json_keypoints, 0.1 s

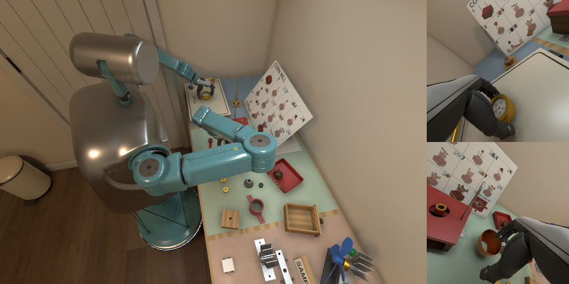R 400 -114 908, 0 0 -100, 77 -64 0, 72, tips 15 3 124, 21 90 125, 4 90 126. L 497 339 829, -1 0 -100, -100 7 1, 66, tips 15 -6 124, 21 -87 125, 4 -87 126. Base. Camera 121 -550 1666, 25 53 -81, 89 -46 -4
{"right": {"points": [399.9, -114.0, 1028.4, 364.6, -84.7, 908.3, 435.1, -143.6, 908.4], "thumb": [14.7, 3.1, 124.4], "index": [21.4, 89.8, 125.2], "middle": [4.3, 90.0, 125.6]}, "left": {"points": [498.8, 339.2, 949.5, 454.5, 342.1, 830.0, 539.9, 336.2, 828.9], "thumb": [15.2, -6.4, 124.4], "index": [20.7, -87.2, 125.5], "middle": [4.1, -86.9, 125.5]}, "base": [0.0, 0.0, 0.000]}

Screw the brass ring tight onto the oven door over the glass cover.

{"right": {"points": [400.1, -114.2, 1028.2, 364.8, -85.0, 908.2, 435.1, -143.8, 908.2], "thumb": [14.8, 3.1, 124.4], "index": [21.4, 90.0, 125.2], "middle": [4.3, 90.2, 125.6]}, "left": {"points": [499.5, 338.8, 949.5, 459.6, 322.3, 829.5, 539.4, 354.6, 829.4], "thumb": [15.3, -5.7, 124.4], "index": [20.7, -87.1, 125.5], "middle": [4.2, -87.1, 125.6]}, "base": [0.0, 0.1, 0.000]}
